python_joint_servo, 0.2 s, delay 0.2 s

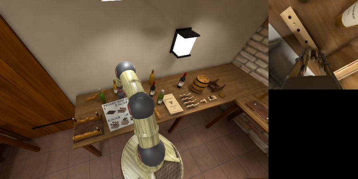R joints 29 40 36 75 0 28 -56, 567 -297 874, 0 -1 -100, 46 -89 1, 36. Torso joints 379. Base. Camera 31 128 1868, 42 -49 -76, -76 -65 0
arm.servo_j([0.505, 0.694, 0.631, 1.313, -0.008, 0.495, -0.978])
arm.gripper.move(0.036)
torso.move(0.379)
base.move(0.000, 0.000, 0.000)

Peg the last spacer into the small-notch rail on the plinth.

arm.servo_j([0.506, 0.697, 0.632, 1.311, -0.009, 0.490, -0.979])
arm.gripper.move(0.000)
